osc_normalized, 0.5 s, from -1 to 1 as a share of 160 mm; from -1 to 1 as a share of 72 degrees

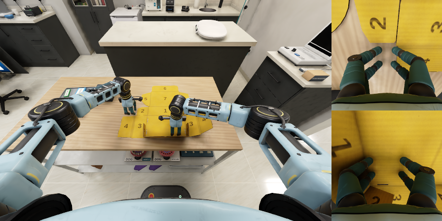R 457 -54 17, 1 0 -100, 100 2 1, 56, tips 18 -36 131, 19 36 131, -19 36 131, -19 -36 131. L 585 225 23, -1 -1 -100, -100 -2 1, 20, tips 18 18 131, 19 -18 131, -19 -18 131, -19 17 131. Base. Head 0 52. Camera 124 0 621, 61 0 -79, 0 -100 0

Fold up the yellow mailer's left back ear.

[-0.001, 0.002, 0.001, 0.000, 0.000, 0.000, -0.04, 0.000, 0.000, 0.000, 0.000, 0.000, 0.000, 0.000, 0.000, 0.000, 0.000, 0.000, 0.000, 0.005, -0.076, -0.004, 0.000, 0.000, 0.000, 0.65, 0.000, 0.000, 0.000, 0.000, 0.000, 0.000, 0.000, 0.000, 0.000, 0.000, 0.000, 0.000, 0.000, 0.000, 0.000, 0.000, 0.000]
